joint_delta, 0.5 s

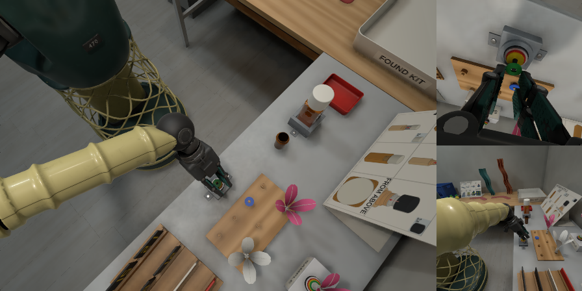R joints 110 32 60 117 62 64 -84, 745 -45 82, 53 0 -85, 1 100 1, 24. Torso joints 583. Camera 860 -122 784, -26 22 -94, 74 67 -5

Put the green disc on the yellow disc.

R489496492498483494510496
